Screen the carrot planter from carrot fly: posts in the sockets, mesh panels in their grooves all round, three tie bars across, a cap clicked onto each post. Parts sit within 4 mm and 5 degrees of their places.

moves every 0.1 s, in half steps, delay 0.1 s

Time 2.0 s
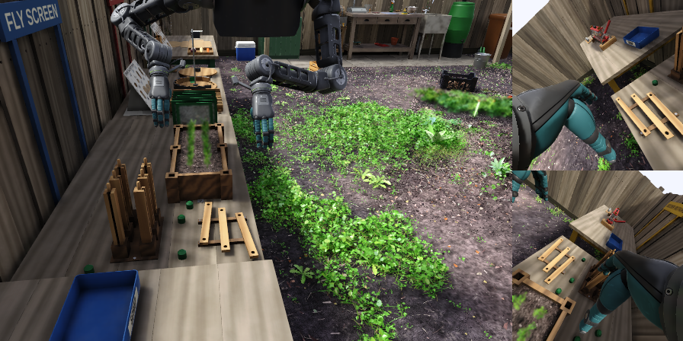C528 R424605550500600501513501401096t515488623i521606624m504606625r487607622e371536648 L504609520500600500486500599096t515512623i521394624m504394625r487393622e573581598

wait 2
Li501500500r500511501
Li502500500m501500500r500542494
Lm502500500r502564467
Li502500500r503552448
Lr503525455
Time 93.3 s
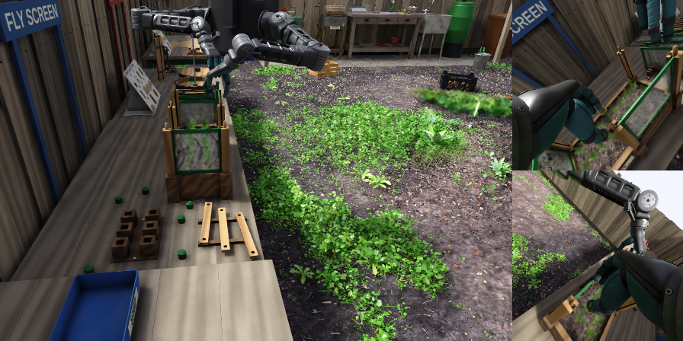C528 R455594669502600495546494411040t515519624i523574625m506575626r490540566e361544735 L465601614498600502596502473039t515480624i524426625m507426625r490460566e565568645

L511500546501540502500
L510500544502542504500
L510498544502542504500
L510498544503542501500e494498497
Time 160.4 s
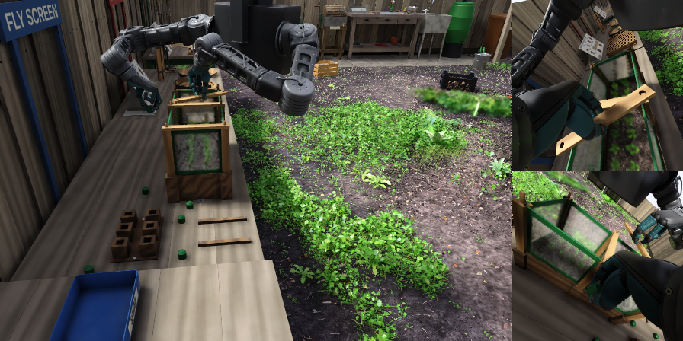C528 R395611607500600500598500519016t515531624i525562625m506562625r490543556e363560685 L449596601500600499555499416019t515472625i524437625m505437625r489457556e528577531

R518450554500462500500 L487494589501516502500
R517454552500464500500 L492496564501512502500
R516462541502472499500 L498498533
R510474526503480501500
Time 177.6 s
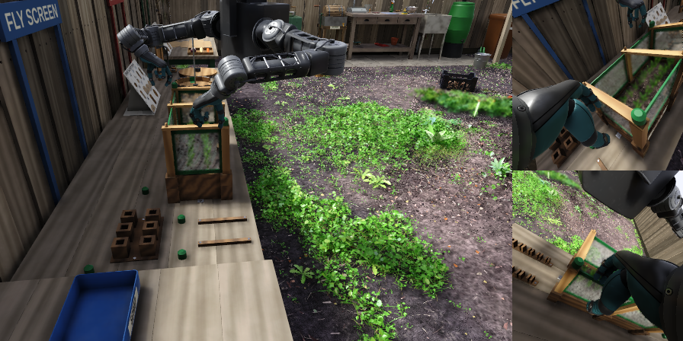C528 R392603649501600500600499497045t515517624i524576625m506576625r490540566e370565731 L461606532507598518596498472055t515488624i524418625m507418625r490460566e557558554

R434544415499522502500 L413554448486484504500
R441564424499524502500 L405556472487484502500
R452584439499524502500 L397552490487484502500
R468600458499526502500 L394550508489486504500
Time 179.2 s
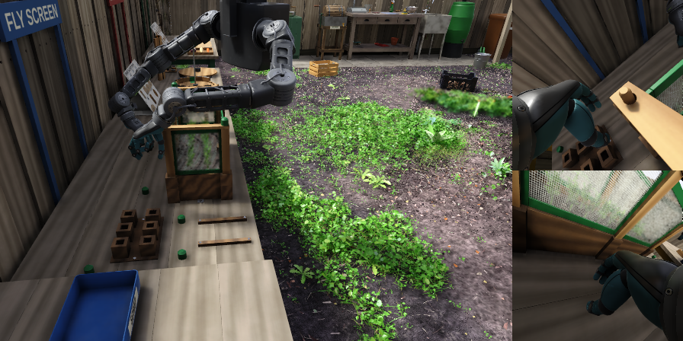C528 R375670629500600500584500446045t515517624i524576625m506576625r490540566e381590716 L413631529500600501600500496055t515488624i524418625m507418625r490460566e522577552

hold
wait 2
R502500501
hold
hold
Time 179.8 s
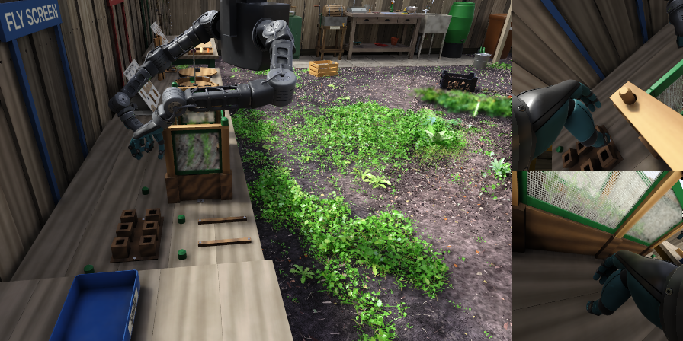C528 R375670629499600500584500446045t515517624i524576625m506576625r490540566e381590717 L413631529500600501600500496055t515488624i524418625m507418625r490460566e522577552

hold
B500501501
B504507504
B510518509
L500498494 B517531516
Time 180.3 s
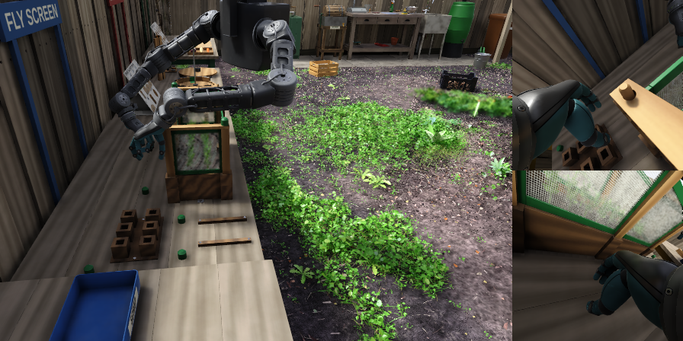C528 R376670626499600500585501447045t515517624i524576625m506576625r490540566e381590712 L414631526500600501600500497055t515488624i524418625m507418625r490460566e524577550

B524542523
B530551528
B534556530
B536556531
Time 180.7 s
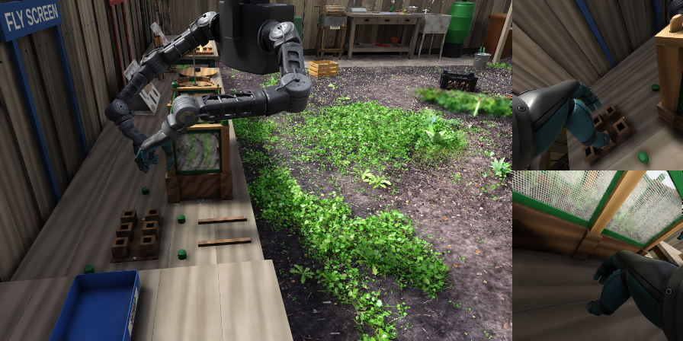C528 R384670595499600500588500453045t515517624i524576625m506576625r490540566e382590683 L429631498500600501600500505055t515488624i524418625m507418625r490460566e536577530

B536553530
B532547527
B527538522
B521527516
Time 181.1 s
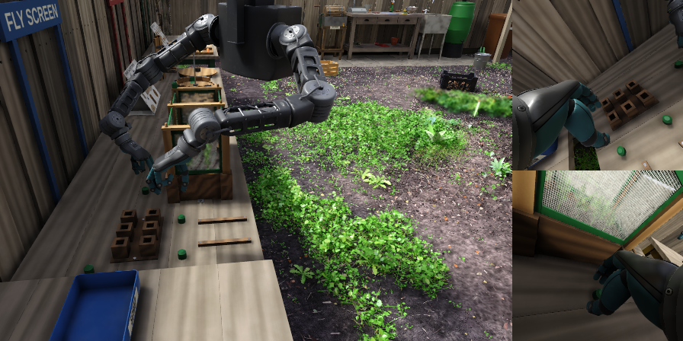C528 R393669562500600500592500460045t515517624i524576625m506576625r490540566e384590650 L445630469500600500599500512055t515488624i524418625m507418625r490460566e549577510

B512515509
hold
hold
hold
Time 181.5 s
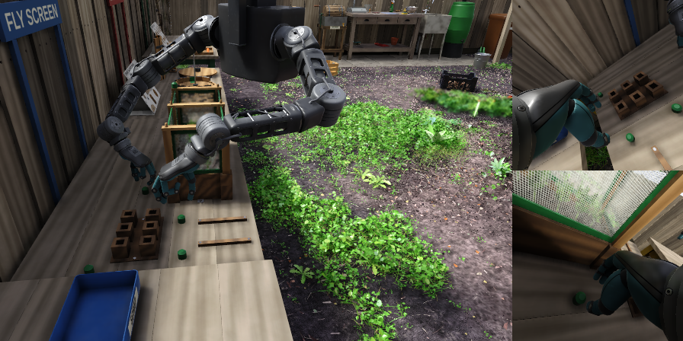C528 R394670557500600500592500462045t515517624i524576625m506576625r490540566e384590643 L448631464500600501599500514055t515488624i524418625m507418625r490460566e551577506

hold
hold
hold
hold
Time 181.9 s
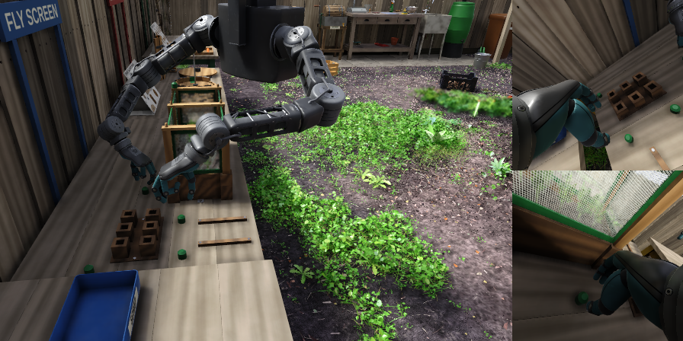C528 R394670557500600500592500462045t515517624i524576625m506576625r490540566e384590644 L448631464500600501599500514055t515488624i524418625m507418625r490460566e551577506

hold
hold
hold
R499514506t500505500i500496500m500495500 L498528504t500495500i500505500m500505500
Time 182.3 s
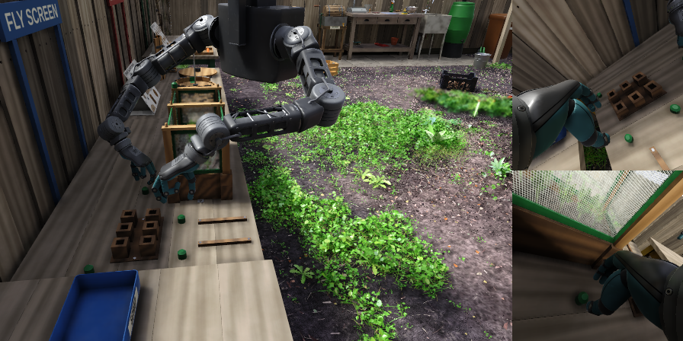C528 R394670557500600500592500462045t515517624i524576625m506576625r490540566e384590644 L448631464500600501599500514055t515488624i524418625m507418625r490460566e551577506

R499530508 L495560507
R499546508t500505500i500496500m500495500 L495596507499502498500t500495500i500505500m500505500
R499548506t500504500i500496500m500495500 L498612504t500496500i500505500m500505500
R498544501t500504500m500495500 L498622501t500496500i500505500m500505500
